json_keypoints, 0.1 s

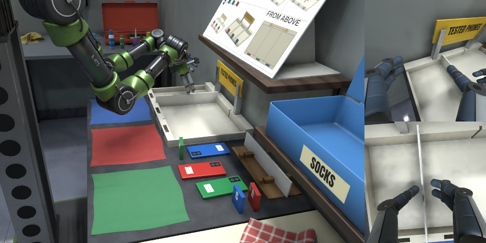R 578 140 87, 36 -5 -93, -4 -100 4, 24, tips 0 -21 145, 12 19 146, -12 20 146. L 644 276 144, 78 -45 -44, -50 -86 0, 89, tips 0 54 146, 12 -52 147, -12 -52 147. Base. Camera 137 -1103 625, 28 84 -47, 95 -30 3
{"right": {"points": [534.8, 145.8, 198.7, 579.0, 161.7, 86.1, 577.4, 118.1, 87.8], "thumb": [0.0, -21.0, 145.3], "index": [11.5, 19.4, 146.1], "middle": [-11.5, 20.1, 146.2]}, "left": {"points": [551.3, 330.2, 196.8, 617.0, 228.6, 144.6, 671.9, 323.0, 144.1], "thumb": [0.0, 53.8, 145.8], "index": [11.5, -52.5, 146.8], "middle": [-11.5, -52.5, 146.8]}, "base": [0.0, 0.0, 0.000]}

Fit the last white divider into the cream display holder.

{"right": {"points": [535.3, 98.1, 212.3, 581.9, 109.7, 100.2, 573.9, 66.6, 101.0], "thumb": [0.0, -21.1, 145.3], "index": [11.5, 19.1, 146.0], "middle": [-11.5, 19.4, 146.2]}, "left": {"points": [551.3, 329.9, 196.9, 616.9, 228.2, 144.6, 672.0, 322.9, 144.2], "thumb": [0.0, 53.5, 145.7], "index": [11.5, -52.5, 146.7], "middle": [-11.5, -52.2, 146.8]}, "base": [0.0, 0.1, 0.000]}
